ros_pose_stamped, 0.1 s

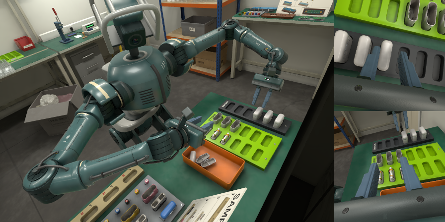R 393 -46 188, 0 94 -34, 100 0 0, 36. L 457 272 79, 1 -62 -79, -100 0 -1, 32. Base. Camera 667 -430 643, -59 50 -63, 73 67 -15
right_pose: {position: {x: 0.3931, y: -0.0464, z: 0.1884}, orientation: {x: -0.579, y: -0.578, z: -0.408, w: 0.405}}
right_gripper: {position: 0.0363}
left_pose: {position: {x: 0.4573, y: 0.2724, z: 0.0788}, orientation: {x: 0.668, y: -0.668, z: 0.236, w: 0.227}}
left_gripper: {position: 0.0318}
base: {forward: 0.0000, left: 0.0000, turn_left: 0.000}

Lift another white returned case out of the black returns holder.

right_pose: {position: {x: 0.3931, y: -0.0464, z: 0.1885}, orientation: {x: -0.579, y: -0.578, z: -0.408, w: 0.405}}
left_pose: {position: {x: 0.4618, y: 0.2942, z: 0.0762}, orientation: {x: 0.669, y: -0.670, z: 0.233, w: 0.223}}
base: {forward: -0.0001, left: 0.0002, turn_left: 0.000}
